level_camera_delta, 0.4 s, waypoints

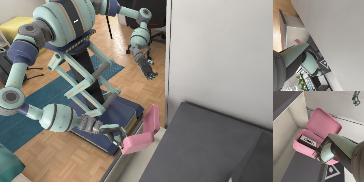R -140 753 403, 53 36 -77, 83 -3 55, 0, tips 15 37 124, 21 47 125, 5 51 125, -13 53 122. L 35 581 750, 36 -49 -79, -19 -87 46, 44, tips 15 -17 124, 21 -76 125, 4 -76 125, -12 -77 121. Camera 1385, -7 70 71, 99 10 0

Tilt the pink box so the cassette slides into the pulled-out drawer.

R515575489484490492501t507536481i497478488m499494497r502488493 L500500500500500500499t500500500i500501500m500500500r500500500
